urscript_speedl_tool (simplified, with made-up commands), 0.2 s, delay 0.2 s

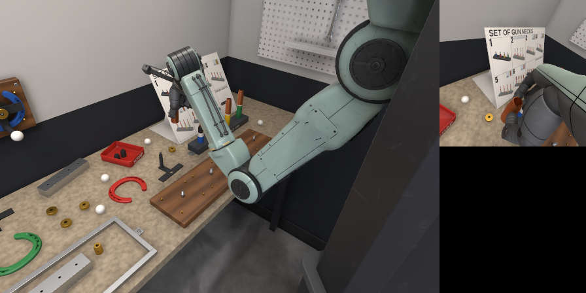R -129 442 817, -25 97 6, 21 0 98, 8, tips 22 37 129, 24 74 132, 8 54 76, -14 51 68. Base. Camera 644, 3 57 82, 100 -5 0

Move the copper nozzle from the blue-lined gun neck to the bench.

speedl(in_tool([-0.005, -0.020, 0.113, -0.17, 0.02, 0.69]), a=5)
rq_move(255)
set_thumb([0.000, 0.000, 0.000])
set_index([0.000, 0.000, 0.000])
set_middle([0.000, 0.000, 0.000])
set_ring([0.000, 0.000, 0.000])
set_base([0.000, 0.000, 0.00])
